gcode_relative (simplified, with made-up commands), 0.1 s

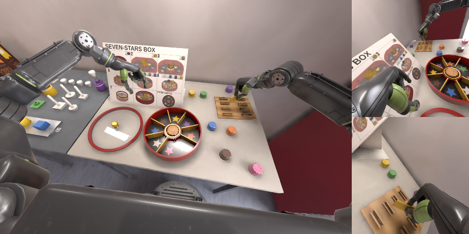R 570 -253 89, 2 0 -100, 92 40 2, 0, tips 15 38 124, 17 52 126, 6 44 64, -10 41 58, -22 41 52. L 495 224 159, -26 -23 -94, -63 78 -1, 33, tips 15 -14 124, 15 -80 125, 6 -43 74, -10 -40 66, -22 -39 60. Base. Camera 96 8 505, 59 7 -80, 11 -99 0

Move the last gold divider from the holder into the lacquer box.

T1 G91 G1 X-16.5 Y16.5 Z2.2 A0.1 B-0.1 C4.5 S0.4
T2 G91 G1 X0.0 Y0.0 Z0.0 A0.0 B0.0 C0.0 S33.3
